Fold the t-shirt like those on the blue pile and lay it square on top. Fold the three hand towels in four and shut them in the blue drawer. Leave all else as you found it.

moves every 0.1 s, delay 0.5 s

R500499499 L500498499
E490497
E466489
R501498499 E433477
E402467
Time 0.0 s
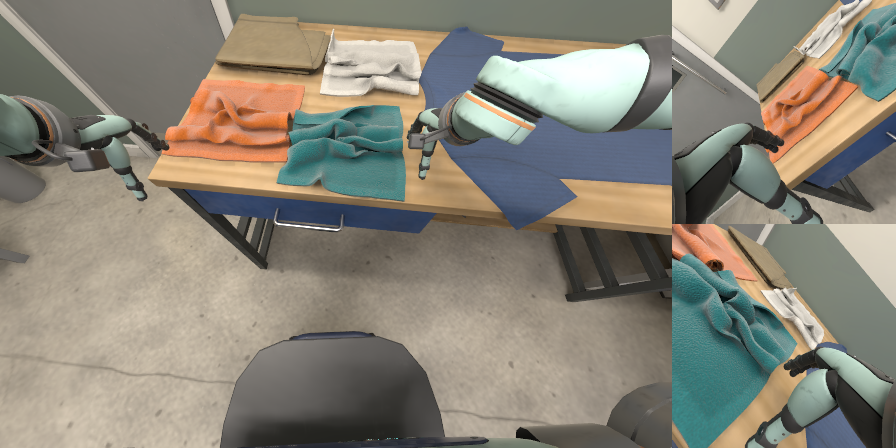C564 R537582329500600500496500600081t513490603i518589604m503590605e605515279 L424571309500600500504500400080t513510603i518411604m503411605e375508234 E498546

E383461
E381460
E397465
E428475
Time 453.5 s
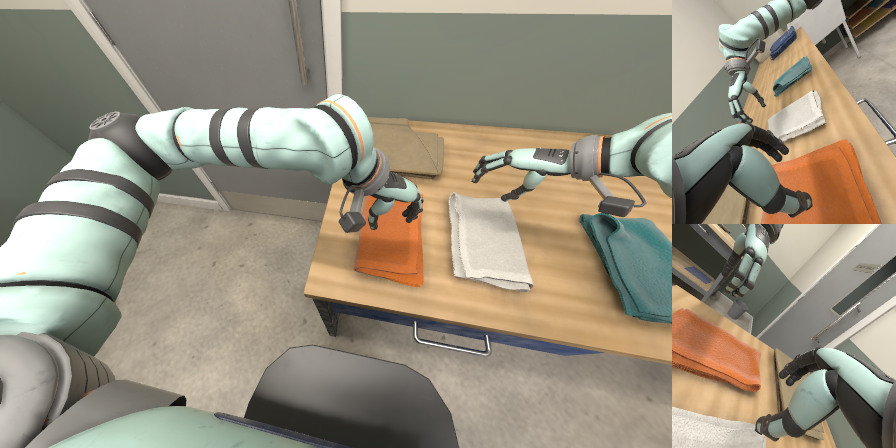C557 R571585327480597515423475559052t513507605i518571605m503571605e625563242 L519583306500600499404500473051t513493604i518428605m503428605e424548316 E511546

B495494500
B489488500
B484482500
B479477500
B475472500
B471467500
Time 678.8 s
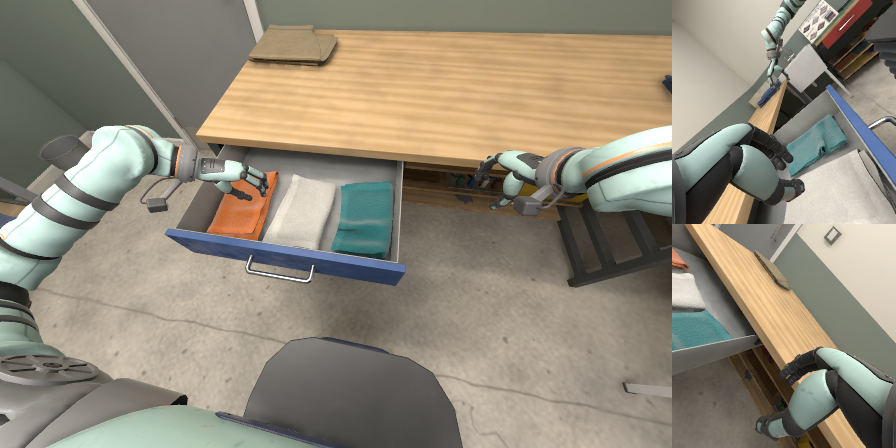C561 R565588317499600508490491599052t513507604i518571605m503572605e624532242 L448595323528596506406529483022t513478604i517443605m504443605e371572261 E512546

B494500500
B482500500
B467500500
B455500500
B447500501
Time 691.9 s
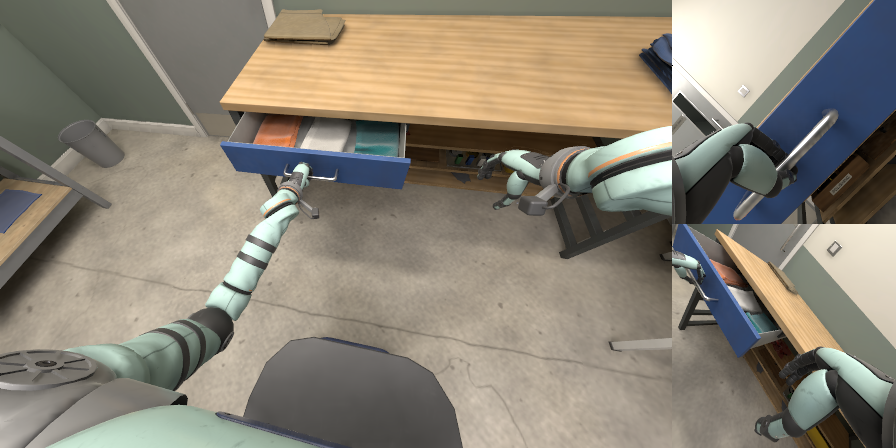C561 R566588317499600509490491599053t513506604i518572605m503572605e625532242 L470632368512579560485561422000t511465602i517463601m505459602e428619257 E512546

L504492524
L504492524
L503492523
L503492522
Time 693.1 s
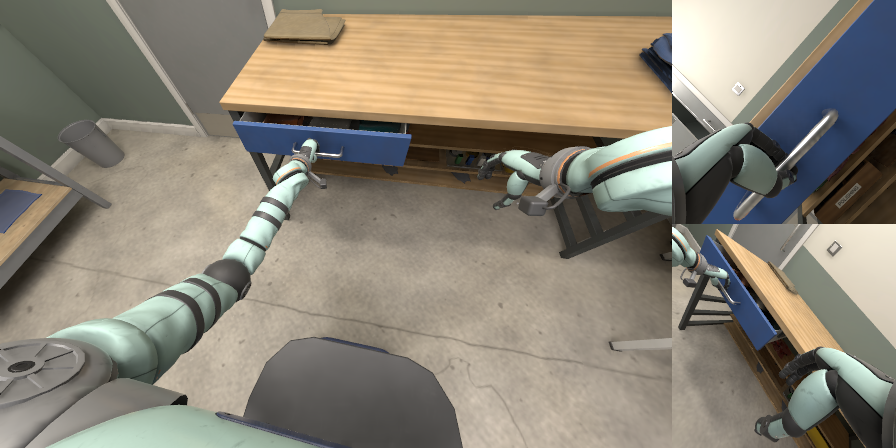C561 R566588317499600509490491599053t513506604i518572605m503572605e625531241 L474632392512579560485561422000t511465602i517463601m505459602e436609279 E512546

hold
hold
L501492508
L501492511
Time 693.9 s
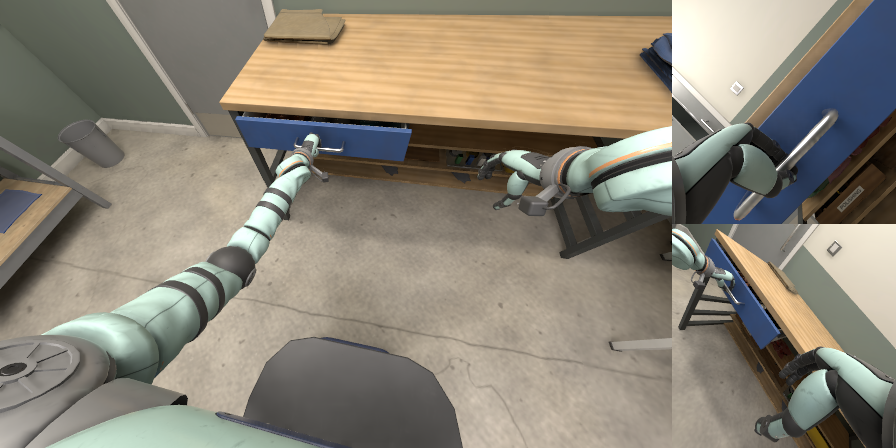C561 R566588317499600509490491599053t513506604i518572605m503572605e625531241 L475632397512579560485561422000t511465602i517463601m505459602e439605284 E512546

L502492512
L502492511
L501492508
hold
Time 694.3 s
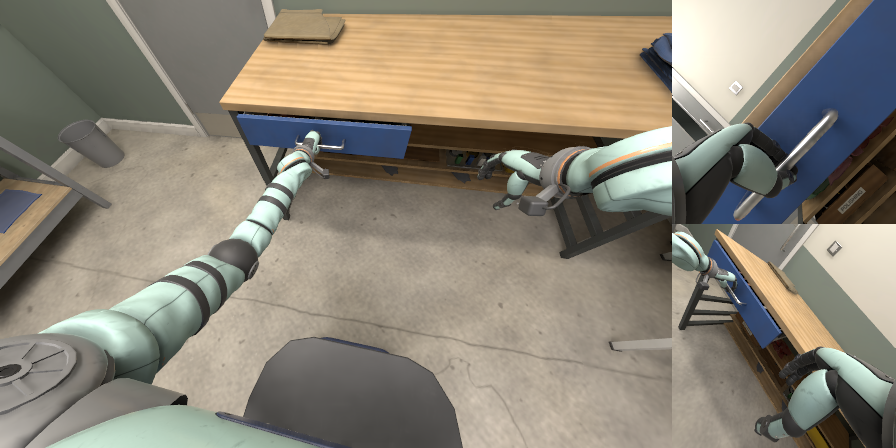C561 R566588317499600509490491599053t513506604i518572605m503572605e625531241 L475632400512579560485561422000t511465602i517463601m505459602e441602287 E512546

hold
L501491506
L501491508
L501492509
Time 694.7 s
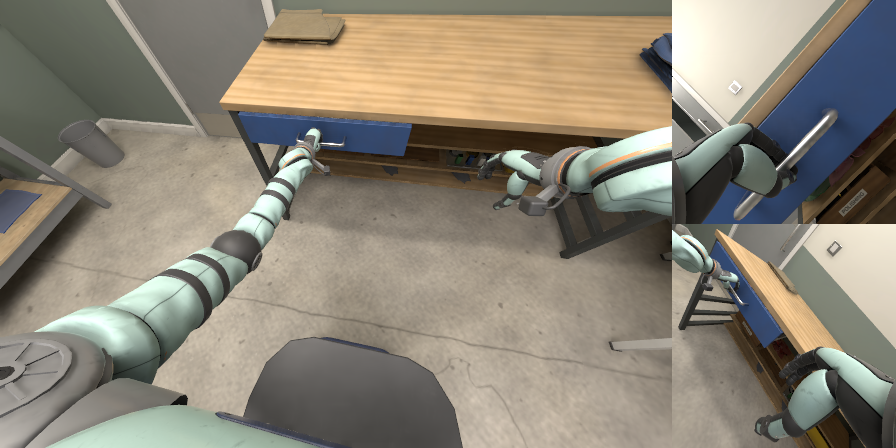C561 R566588317499600509490491599053t513506604i518572605m503572605e624531241 L476632404512579560485561422000t511465602i517463601m505459602e443599290 E512546

L501492508
L501491506
hold
hold
L500491506
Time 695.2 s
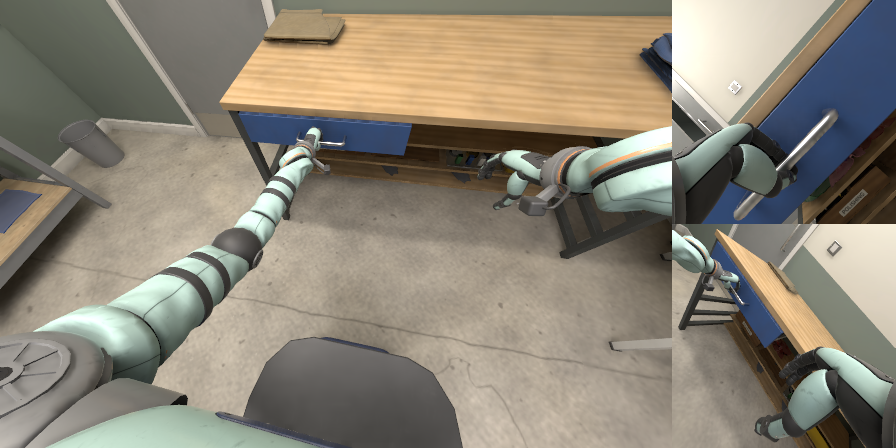C561 R566588317499600509490491599053t513506604i518572605m503572605e625531241 L476632404512579560485561422000t511465602i517463601m505459602e444598292 E512546

L501491507
L501492507
L501491507
hold
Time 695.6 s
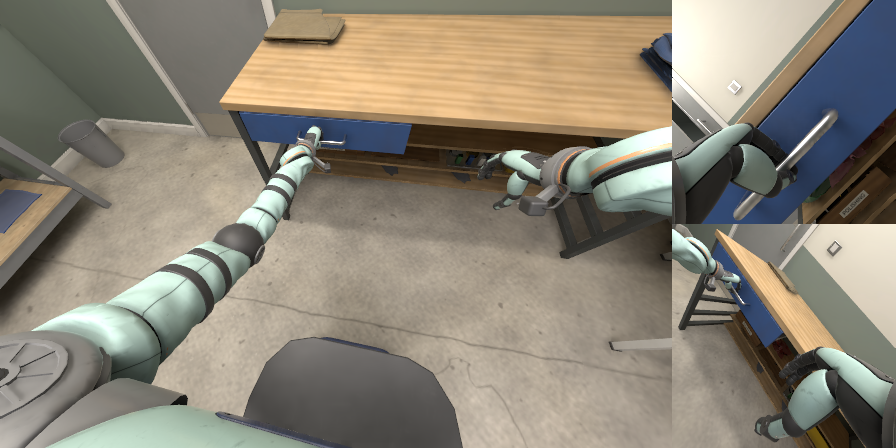C561 R566588317499600509490491599053t513506604i518572605m503572605e625531241 L476632406512579560485561422000t511465602i517463601m505459602e445596293 E512546

hold
hold
L500491505
L500491507
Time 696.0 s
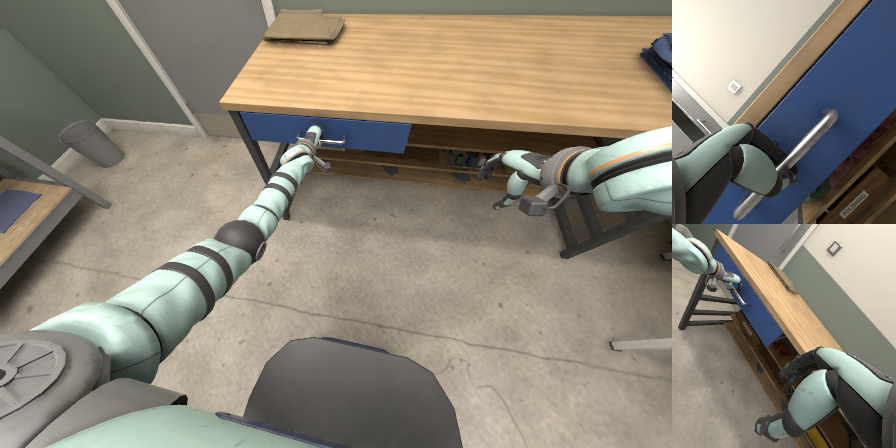C561 R566588317499600509490491599053t513506604i518572605m503572605e624531241 L476632407512579560485561422000t510465602i517463601m505459602e446595294 E512546

L500491507
L500491507
L501490506
hold
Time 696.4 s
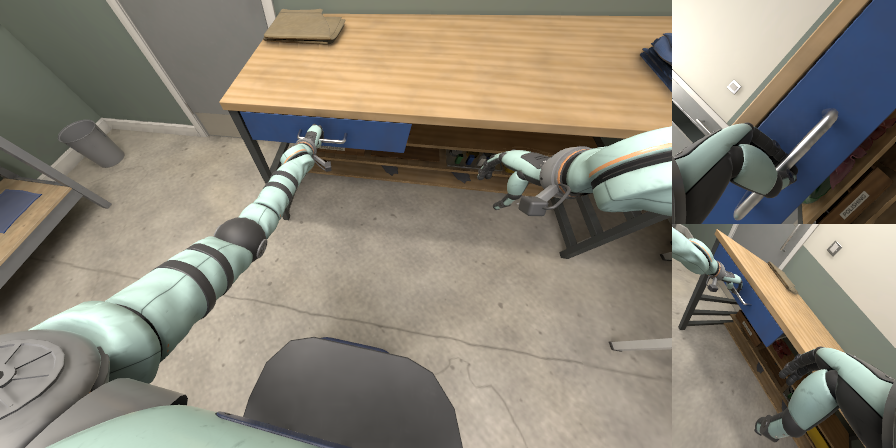C561 R566588317499600509490491599053t513506604i518572605m503572605e625531241 L477632407512579560485561422000t511465602i517463601m505459602e447594295 E512546

hold
hold
Lt508467480
L501487502499500500500t506475487i499507496m499501499
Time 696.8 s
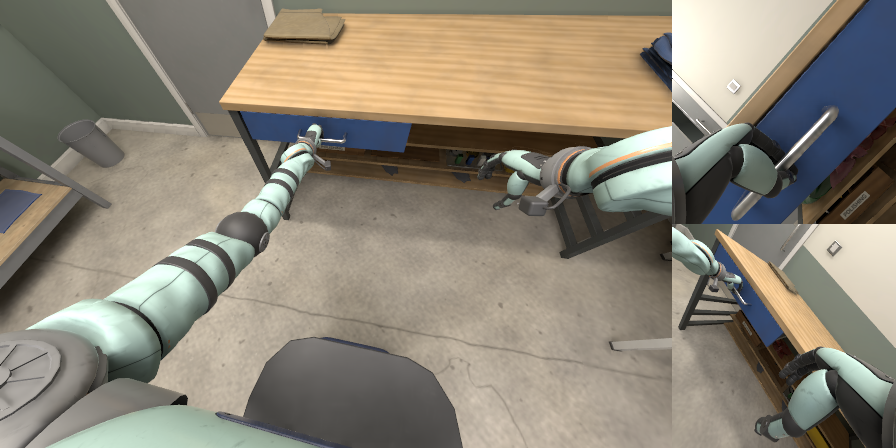C561 R566588316499600509490491599053t513506604i518572605m503572605e625531241 L476633409512579560485561422000t510465602i517463601m505459602e448592296 E512546

L501486501t504492497i500496501m499496501
L501486500t502505501i501487504m499491503
Lt501510502i501483504m499488504
L501488498t501505501i500488503m499492503
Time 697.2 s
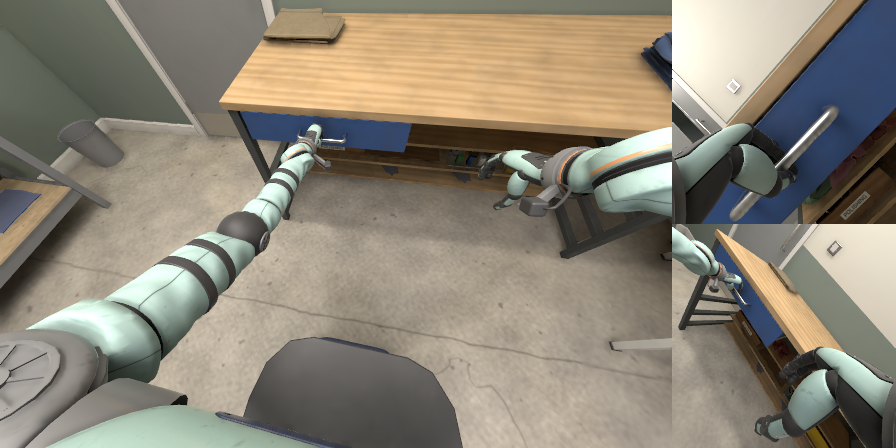C561 R566588316499600509490491599053t513506604i518572605m503572605e625531240 L476633408512579560485561422000t510465602i517463601m505459602e448592296 E512546

Lt501506500i500490501m500490501
L499495497t501500499i500497500m500493501
L499496497t501504499i500494500m500488501
Lt501500499i500498500
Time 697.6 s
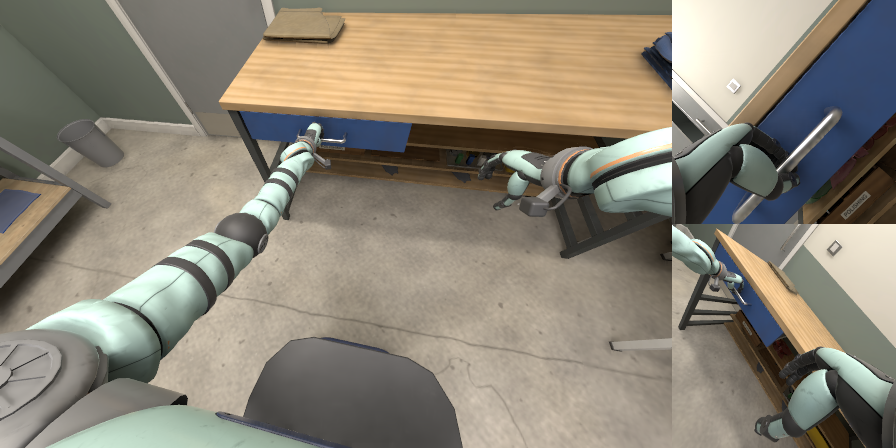C561 R566588316499600509490491599053t513506604i518572605m503572605e625531240 L476632408512579560485561422004t512472604i518456603m504454603e447592295 E512546

L499496498t501505500i499493500m500484501
L499495497t500501500i499497500m500486501
L499495498t499504500i500494500m500482501
L499495499m500483501
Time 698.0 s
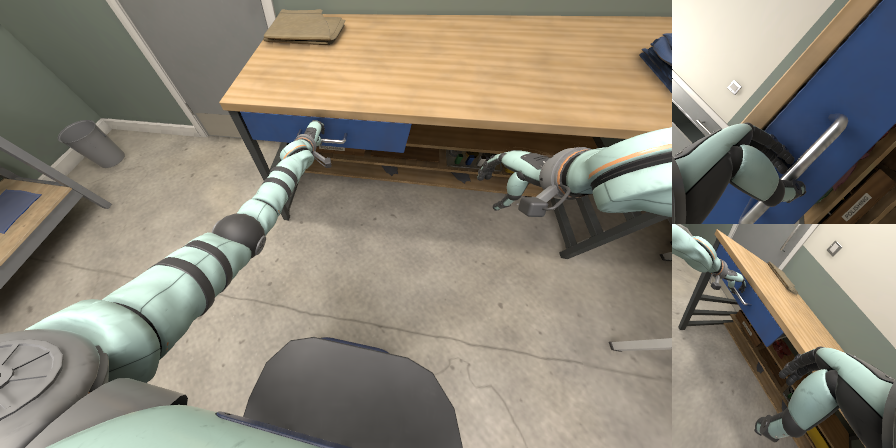C561 R566588316499600509490491599053t513506604i518572605m503572605e624531241 L477630408512579560485561422021t513480605i518445605m504448604e446593296 E512546

L497492498499501500500i500497500m500483501
L497487495499502500500m500483501
L498484492498503501500m500485501e477500501
L497483489497504501500m500488501
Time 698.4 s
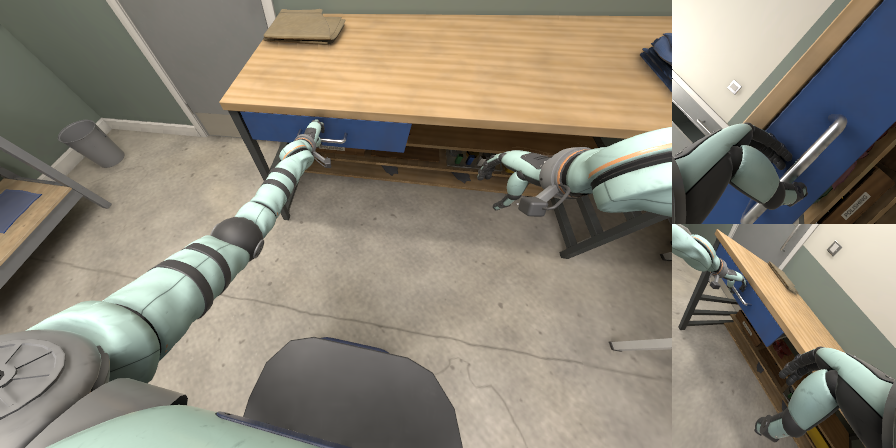C561 R566588316499600509490491599053t513506604i518572605m503572605e625531241 L477629408512580559485561422029t513483604i517440605m504442604e445594295 E512546

L496481485497505501500m500494501
L495478482497505501500m500499501
L494478479496506502500m500508501
L493478478496506502500m500512500
